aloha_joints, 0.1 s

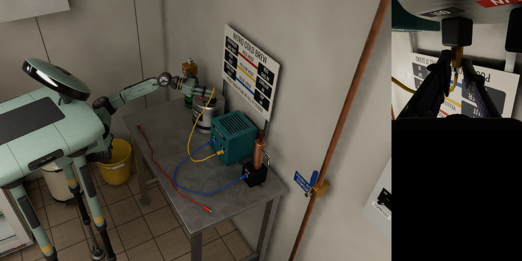R joints -64 81 68 102 -108 -38 -159, 859 -37 245, 64 -74 -20, 76 65 0, 17. Torso joints 577. Base. Camera -150 -1153 1328, 47 58 -67, 78 -63 0
[-1.120, 1.416, 1.180, 1.782, -1.894, -0.659, -2.771, 0.14, 0.577, 0.000, 0.000, 0.000]

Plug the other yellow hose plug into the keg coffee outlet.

[-1.117, 1.418, 1.180, 1.780, -1.891, -0.658, -2.767, 0.30, 0.578, 0.000, 0.000, 0.000]
